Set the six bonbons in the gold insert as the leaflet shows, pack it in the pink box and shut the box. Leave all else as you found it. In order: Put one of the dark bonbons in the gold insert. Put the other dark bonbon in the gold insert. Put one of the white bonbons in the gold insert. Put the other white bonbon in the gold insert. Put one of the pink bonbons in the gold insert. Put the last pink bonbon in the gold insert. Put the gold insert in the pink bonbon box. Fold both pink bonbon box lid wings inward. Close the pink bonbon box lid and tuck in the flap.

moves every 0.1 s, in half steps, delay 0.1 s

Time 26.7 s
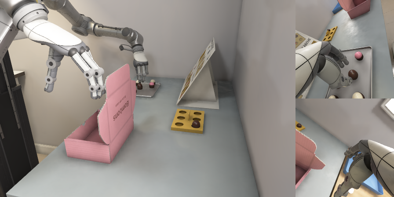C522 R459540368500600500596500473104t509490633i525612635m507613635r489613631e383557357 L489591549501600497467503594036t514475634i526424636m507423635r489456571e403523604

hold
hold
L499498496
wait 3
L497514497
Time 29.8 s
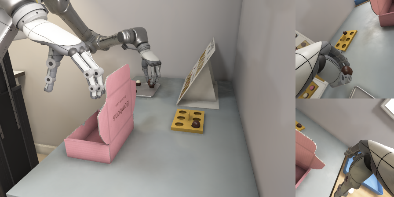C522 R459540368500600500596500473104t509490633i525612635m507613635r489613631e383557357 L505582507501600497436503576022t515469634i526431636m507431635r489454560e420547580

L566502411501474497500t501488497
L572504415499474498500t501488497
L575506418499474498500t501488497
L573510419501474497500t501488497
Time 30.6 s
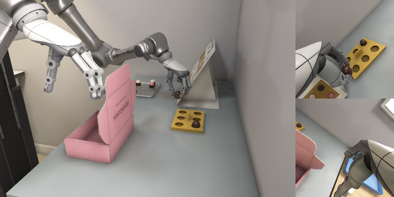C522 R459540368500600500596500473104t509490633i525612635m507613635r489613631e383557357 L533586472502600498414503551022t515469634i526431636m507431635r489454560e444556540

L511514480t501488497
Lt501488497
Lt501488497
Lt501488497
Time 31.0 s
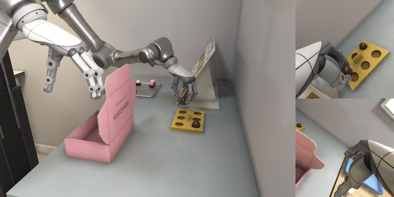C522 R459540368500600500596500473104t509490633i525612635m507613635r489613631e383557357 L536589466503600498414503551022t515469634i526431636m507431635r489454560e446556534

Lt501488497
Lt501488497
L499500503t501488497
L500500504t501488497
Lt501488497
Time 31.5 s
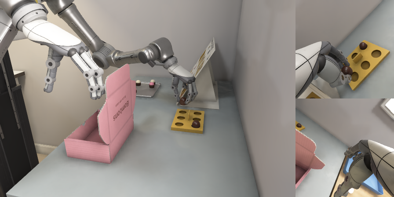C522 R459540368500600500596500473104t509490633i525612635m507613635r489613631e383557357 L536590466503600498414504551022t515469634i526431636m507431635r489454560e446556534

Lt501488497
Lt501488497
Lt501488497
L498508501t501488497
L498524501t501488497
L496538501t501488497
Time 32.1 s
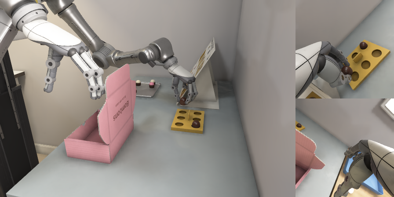C522 R459540368500600500596500473104t509490633i525612635m507613635r489613631e383557357 L537591467503600498414504551022t515469634i526431636m507431635r489454560e445557534

L496542501t501488497
L496534501t500494499i499504499m500502499
L498522501t500499500i500501500m500501500
L498512501t500501500i500499500m500499500
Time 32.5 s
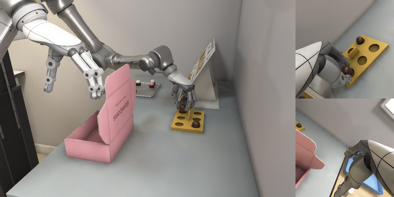C522 R459540368500600500596500473104t509490633i525612635m507613635r489613631e383557357 L536598467503600498414503551023t515470634i526431636m507431635r489454560e444558533

hold
Lt500501500i500499500m500499500
Lt500501500i500499500m500499500
Lt499505500i500495500m500494500r500500501
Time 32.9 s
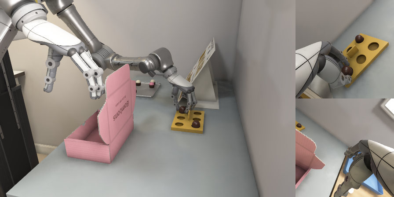C522 R459540368500600500596500473104t509490633i525612635m507613635r489613631e383557357 L536600467503600498414504551025t515471634i526429636m507429635r489454560e443558533

Lt499507500i499493500m500493500r500502505
Lt499508500i499495500m500496500r500503507
Lr500503507
L499488503t499504500r500501506
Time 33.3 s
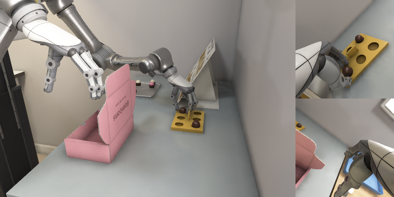C522 R459540368500600500596500473104t509490633i525612635m507613635r489613631e383557357 L536600467503600499414503551037t514476634i526423636m507423636r489456565e443558533

L498462501t500499500
L496438506t501497500i500501500
L485424517t501496500r500500501
L472430537501504502500
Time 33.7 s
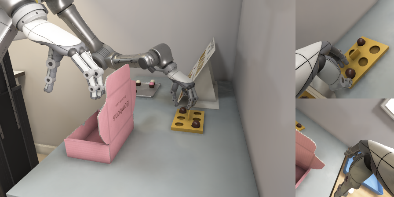C522 R459540368500600500596500473104t509490633i525612635m507613635r489613631e383557357 L536594467504600498414504551039t514478634i525423636m507423636r489457570e444557534

L452454562501510502500
L438478583501514502500
L430494593501514502500
L430496595499514503500
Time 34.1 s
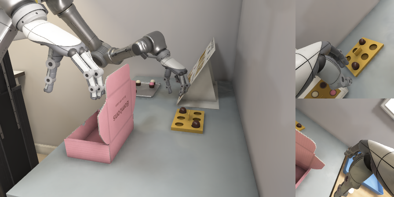C522 R459540368500600500596500473104t509490633i525612635m507613635r489613631e383557357 L528584478504600498417504556036t514475634i525424636m507423636r489457571e440557547

L430498593499514503500
L431498592501516502500
L435500595501516502500
L438500598501514502500
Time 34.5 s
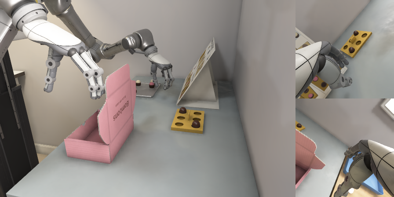C522 R459540368500600500596500473104t509490633i525612635m507613635r489613631e383557357 L514583497503600498423504564036t514475634i525424636m507423636r489457571e426554567

L441502601501514502500
L448502603499514503500
L454504607498514501500
L460506609500514500500e443434572
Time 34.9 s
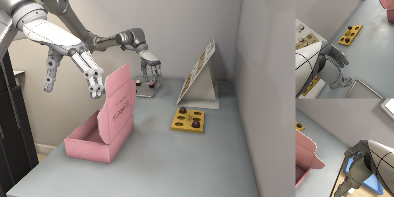C522 R459540368500600500596500473104t509490633i525612635m507613635r489613631e383557357 L502583517503600498430504571036t514475634i525424636m507423636r489457571e412545586

L464506609501514502500e451430565
L468506608501514502500e461428559
L470508607501514502500e465428553
L469512605500514500500e468434543
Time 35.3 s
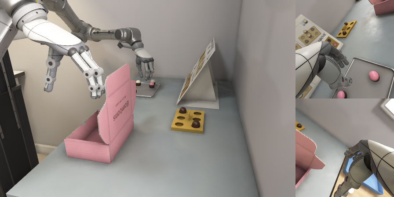C522 R459540368500600500596500473104t509490633i525612635m507613635r489613631e383557357 L495585540503600497438504578036t514475634i525424636m507423636r489457571e401530600

L468518597500510500500e469450530
L469524584
L473526561501502502500
L479520539
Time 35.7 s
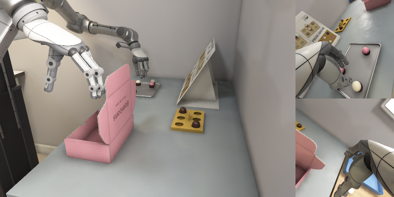C522 R459540368500600500596500473104t509490633i525612635m507613635r489613631e383557357 L489589560503600497443504582036t514475634i525424636m507423636r489457571e394520607

L490510517
L495502504
hold
hold
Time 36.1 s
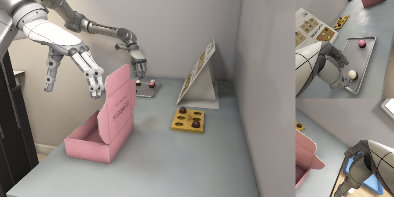C522 R459540368500600500596500473104t509490633i525612635m507613635r489613631e383557357 L486592565502600497444504583036t514475634i525424636m507423636r489457571e392519607

hold
hold
L497496497
L496496495
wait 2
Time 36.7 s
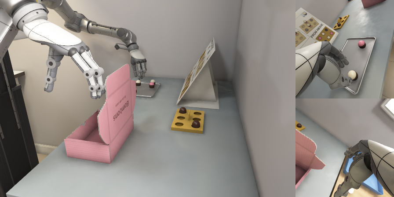C522 R459540368500600500596500473104t509490633i525612635m507613635r489613631e383557357 L486592565502600497444503583036t514475634i525424636m507423636r489457571e391519607

hold
L499514498
L499532498
L497540499
L497536499t500499500i500504500m500502500
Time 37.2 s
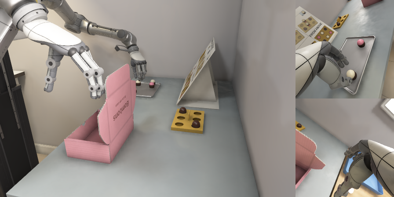C522 R459540368500600500596500473104t509490633i525612635m507613635r489613631e383557357 L486595565502600497444503582036t514475634i525424636m507423636r489457571e392521606

L498526501t501496500i500507500m500506500
L497516499i500507500
L497506499t501496500i500507499m500506499
Lt501496500i500507499m500506499
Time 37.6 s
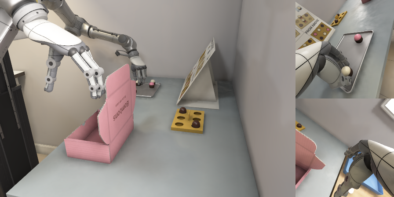C522 R459540368500600500596500473104t509490633i525612635m507613635r489613631e383557357 L486601565502600497444504583027t515473634i525430636m507428636r489457571e392524604

Lt500501500i500502500m500505500
Lt500497499i500502499m499500500
L498494501t501491498i499503499m499501499r500499498
L497472499t501486497i499505498m499503498r500500497
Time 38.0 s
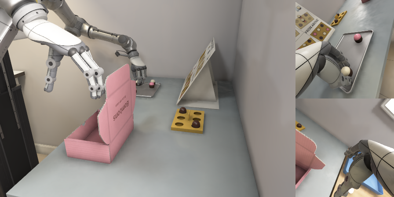C522 R459540368500600500596500473104t509490633i525612635m507613635r489613631e383557357 L486601565502600497444503583025t515474634i526433636m507432636r489457571e392524604

L499446496t501488497m500504498r500500497
L503426490t501488497i499507498m500505498r500500497
L510422477t501489497r500500497
L525442449500504500500t501489497r500500497
